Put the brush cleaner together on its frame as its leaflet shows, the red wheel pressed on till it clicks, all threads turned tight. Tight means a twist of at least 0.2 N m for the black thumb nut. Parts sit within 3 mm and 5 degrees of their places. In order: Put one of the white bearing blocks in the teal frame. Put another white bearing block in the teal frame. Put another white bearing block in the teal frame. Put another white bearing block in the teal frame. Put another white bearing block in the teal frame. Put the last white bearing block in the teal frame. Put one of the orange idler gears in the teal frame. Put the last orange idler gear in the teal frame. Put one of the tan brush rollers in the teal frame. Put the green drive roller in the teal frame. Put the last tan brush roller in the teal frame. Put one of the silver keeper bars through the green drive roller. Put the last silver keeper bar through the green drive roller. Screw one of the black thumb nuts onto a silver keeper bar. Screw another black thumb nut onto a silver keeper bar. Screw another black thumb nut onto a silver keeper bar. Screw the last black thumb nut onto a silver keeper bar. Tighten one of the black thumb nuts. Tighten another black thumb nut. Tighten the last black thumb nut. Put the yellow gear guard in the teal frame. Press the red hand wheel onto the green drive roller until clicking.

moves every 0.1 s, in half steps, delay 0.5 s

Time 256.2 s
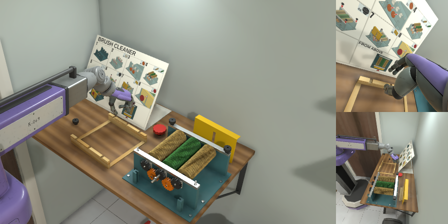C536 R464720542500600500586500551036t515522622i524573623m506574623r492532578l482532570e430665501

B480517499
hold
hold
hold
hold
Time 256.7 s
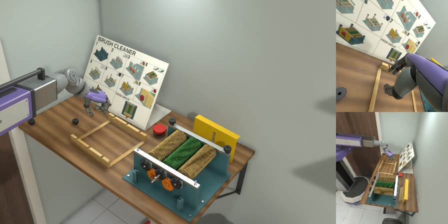C536 R438719537501600500586499551036t515522622i524573623m506574623r492532578l482532570e405665496

hold
R500498497
hold
hold
R497498500500498500500
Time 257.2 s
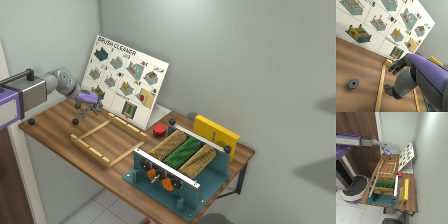C536 R435720536500600500586500551036t515522622i524573623m506574623r492532578l482532570e403665495

R479498510500488500500
R456500524501474501500
R434508538501460501500
R422518544501452499500
R436534535500460500500
R462546521500474500500
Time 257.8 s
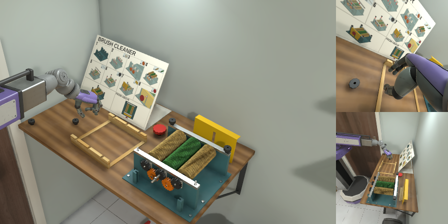C536 R433720537500600500584500554036t515522622i524573623m506574623r492532578l482532570e402665495

R486534508500486503500
R496514501
hold
hold
hold
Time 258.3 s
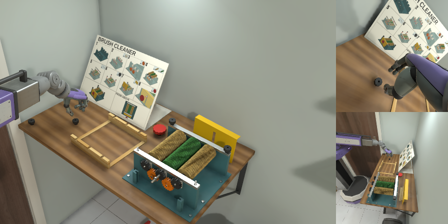C536 R418726545501600500564500577036t515522622i524573623m506574623r492532578l482532570e395671498

R499514496
R496530496501502499500
R496540496
R497536497
R497522497
R500508497
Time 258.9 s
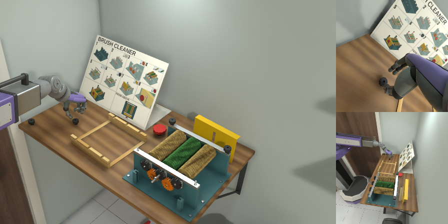C536 R417728546500600500561500579036t515522622i524573623m506574623r492532578l482532570e396673498

hold
hold
hold
Rt500503501i500494500m500496500
Rt500506501i500493500m500494500
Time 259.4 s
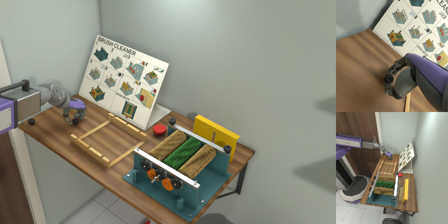C536 R416737546500600500562499578036t515522622i524573623m506574623r492532578l482532570e394679498

Rt500505501i500493500m501494500
Rt500505500i500496500m501494500
Rt500503499i500497499m500498499
Rt501510497i499494499m500496498r500499498l501500499
Rt502516495i499491498m499493497r500499496l501499496
Rt502518494i498489498m499492497l502499496
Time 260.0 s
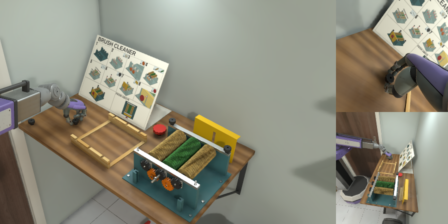C536 R417737545500600500562499578026t515526623i524566623m506568623r492532578l482532570e395679498

R503484497r500499496l502499496
R508458492r500499496l502500496
R527438473500498500500t503515495i499491498r500499496l501499496
R554434449500496500500t503513496i499492498m501495498r500499496l501499496
R576442429500496500500t503511497i499493499m501495499r500499496l500499496
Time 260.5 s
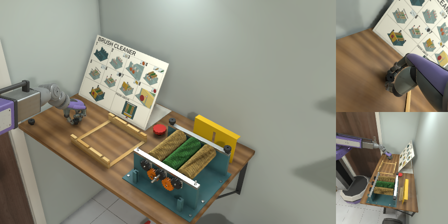C536 R417737545500600500562499578020t514529622i524564623m506565622r492531575l483531567e395679498

R589448419500496500500t503510497i499494499m500496499r500499496
R593452415500494500500t503509497i499495499m500497499r500499496
R595456414500494500500t502508498r500499496l500501499
R595460414499494499500t502507498i499496499m500498499r500500497
R595462414499494499500
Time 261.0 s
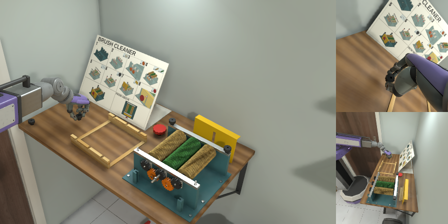C536 R426724537500600500560499580020t514529622i524563623m506564622r492529570l484530560e402669489

R596466412500494500500t502508498l501501501
R599466410500494500500t502510497r499501498
R596468412499494499500i499495499m500497499
R596468412499494499500l501500500
R596470412497494500500t501511497i499494499r500500497
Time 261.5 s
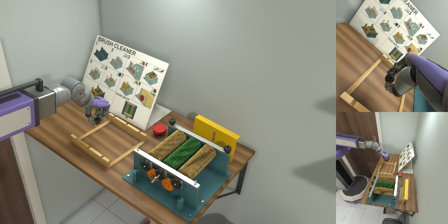C536 R449713516500600500556499583021t515528622i524563623m506564622r492529566l483531558e422660470

R598472411499494501500m500496499l500500499
R598474411500494500500
R596474410499494499500t502511497
R598476411499494499500
R598476411499494499500
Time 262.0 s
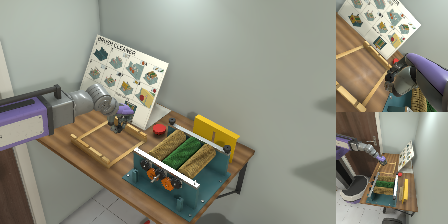C536 R474706493500600500551500586020t515528622i524563623m506564622r492529565l483531557e443653452

R598480411500494500500t502510498m500497499
R599480410500494500500
R598484411499494499500t503509498
R598486411499494499500t503508498i500495499l501500501
R598492411t502507498i500496499m500498499r499500500l501500502
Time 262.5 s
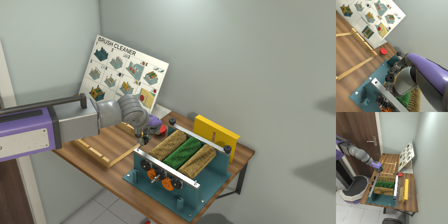C536 R499699471500600500546500589020t514528622i524563623m506564622r492529564l483531556e466648434

R596498412500496500500t501506498i499497499r500500501l501500503
R582512424499496499500m500499500r500500502l501500504
R555530448499496499500r500501502l501500504
R528532472t502509497i500496499m500498499
R511518489t502510497i500495499m500497499r499500498l501500501
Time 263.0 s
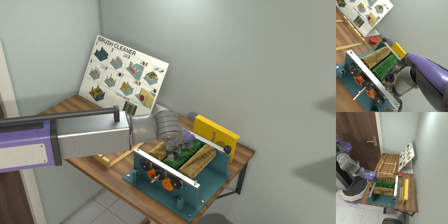C536 R523696448500600501542500591021t515528622i524563623m506564622r492529564l483531556e491646416

Rt501507498i499495499m500498499
Rt501509498i499493499m500496499r500500497l501500499
Rt502510497r500500496l500500499
Rm500495498l500500499
Rt502510498m500496499
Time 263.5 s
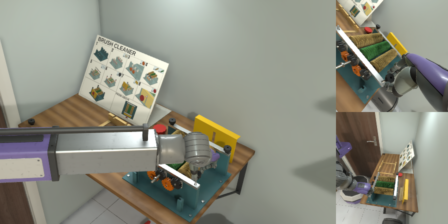C536 R537701436500600500539500592021t515529622i524564623m506565622r492530568l483531560e504650406

R497498500t502509498i498495499m500497499
R496498501t502508498l501500500
Rt502507498i499496499m500498499l501500501
Rm500499499r499500500l501500502
Rt501506499i500497500r500500501l501500503
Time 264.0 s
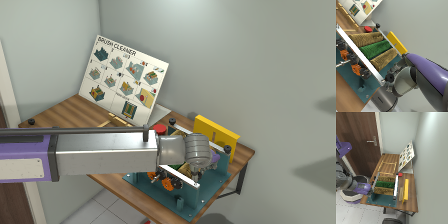C536 R537701436500600500539500592020t515528622i524563623m507564622r492529565l483531558e504650406

Rr500500502l501500504
R497500500t501507498i499496499
R497508500501500504500t501508498
R499518501501500507500
R500528500501500507500t502509498i499494499m499497500r499500498l501501500
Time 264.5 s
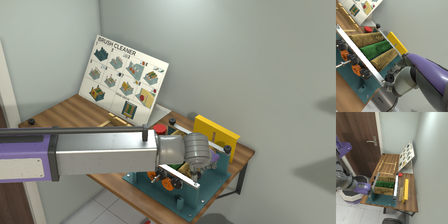C536 R536701437500600500539500592021t515528622i524563623m507565622r492529566l483531558e503650406

R500528500t502510497i499493499m499496499r499500497l501501499
R499518499t502510497r500500496l501500498
Rt501509498r500500496
Rt501508498i499495499m500498499
hold
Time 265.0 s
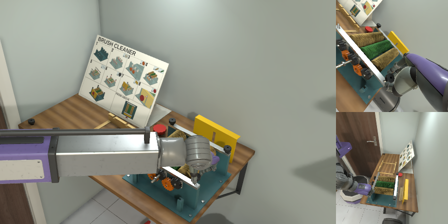C536 R536705437497600501539501592021t515528622i524564623m506565622r492529568l483531560e505653406

hold
Rt501504499i499497500m500499500r500500499
R497500500500500497500t500500501i500499500m500499500r500500501l500500501
R497498500499500496500t500499500i500501500m500501500r499500500l500500501
R499498496497500494500r500500499l501500500
R513498473t500499499i500501500m500501500r500500499l501500500
R524498448500500497500i500501500m500501500
R520498438t500495500i499503500m500505500r500500501l500500501
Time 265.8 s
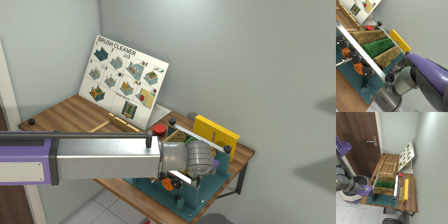C536 R536707437497600501539501592021t515528622i524563623m506564622r492529565l483530558e505655406

R497498443i498499498m500506500r499500503l500499504
R463498472t500497500i499496498l500501508
R441498503i500496498r499502508l500501506
R434498530i501498499
R445498544r500502506l500502505
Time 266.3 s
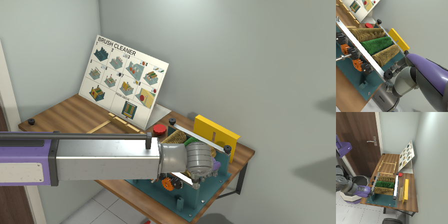C536 R539707432500600500539500592030t515526622i525577624m506566622r492529565l483530558e507655400

R469500554t501500500i501502501m501505502r500501504
R497502551m502511504r500500503l500501505
R533502524m502512504
R554500492m501510502r500500501
R558498467m500502500
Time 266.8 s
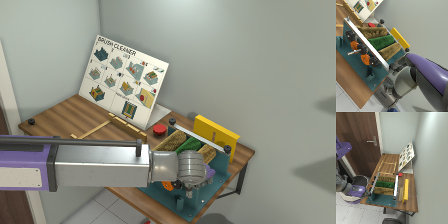C536 R530707428500600500540500592030t514523622i523570622m505565620r491531574l482531565e496655400

R550498459
R528498455m499495499
R499498456i498490500
R465498476i498489500
R442498501i499489500m500499500
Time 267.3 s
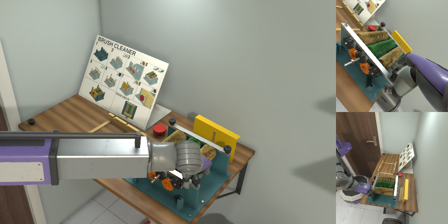C536 R534707434500600500539500592038t515523622i524573623m508578624r492531578l482532570e503655404

R432498528i501494499m500499500
R442498544i501500500
R466500554i501503500
R497502551i501505500m501511503
R531502523m501513503
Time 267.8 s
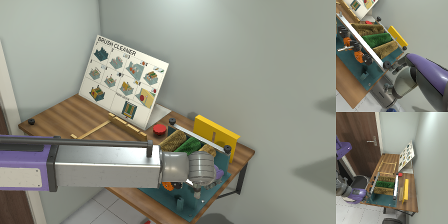C536 R536707426500600500540500592033t515522622i522569623m506573623r492531578l482532570e502655398

R552502493m501511502
R558500467m500505501
R550498459m499499500
R527498453m499496500
R499498456i498490500m500495499
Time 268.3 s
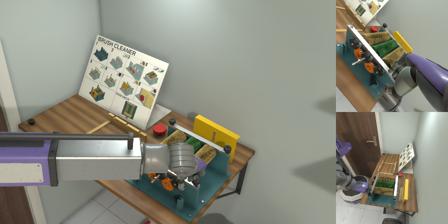C536 R528707436500600500540500592032t515523622i524570623m506570622r492531578l482532570e497655406

R463498477i498489500
R441498503i499490500
R432498528i501494500m500499500
R442498544i501500500
R466500554i501503500
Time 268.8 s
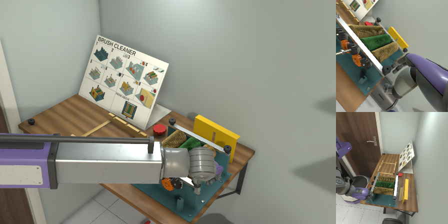C536 R540708428500600500539500592040t515523622i524579623m506576624r492531578l482532570e507655398

R497502551i501505500m501511503
R530502524m501513504
R551502492m500512503
R558500467i500501500
R552498459
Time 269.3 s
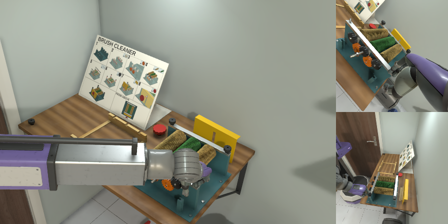C536 R528707431500600500540500592027t515523622i523567623m506563620r492531578l482532570e495655403

R528498455m499496499
R497498455i498490500m500495499
R462498479i498490499m500495499
R442498504i499493499
R436498530i501499500
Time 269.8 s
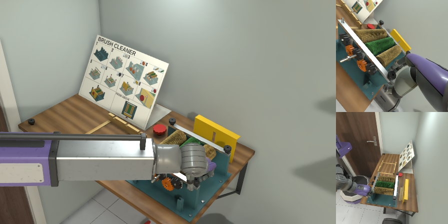C536 R537708433500600500539500592041t515523622i526579623m507578624r492531578l482532570e506656402

R443498542
R466498554i501503501
R496502552i500503500m501511503
R531502523i500502500m501512503
R548500494m501510503
